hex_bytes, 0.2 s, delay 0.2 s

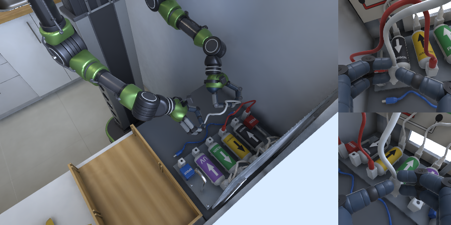R 99 662 378, 80 50 -32, -24 -22 -95, 4, tips 0 -9 126, 12 12 131, -12 12 131. L 224 667 469, 58 51 -64, -81 34 -47, 4, tips 0 9 126, 12 -11 131, -12 -13 132. Base. Camera 808, -3 83 55, 100 4 0

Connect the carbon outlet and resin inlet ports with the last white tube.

7A48008727628C48CAFFF8008008008008008008008008007AC80086D82B8C66C3FFF800800800800800800800800800800800800
